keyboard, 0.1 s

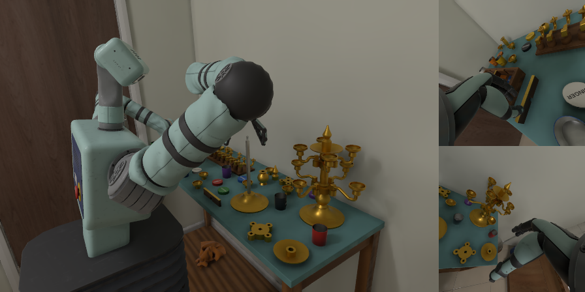R 54 245 715, 1 100 0, 100 -1 -6, 81, tips 13 -10 103, 18 89 104, 3 90 105. L -243 499 1301, 3 100 0, -3 0 -100, 21, tips 13 -22 104, 18 -56 105, 3 -56 105. Base. Camera 580, -2 33 94, 100 6 0

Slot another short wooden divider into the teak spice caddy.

L> d11 s21 e4
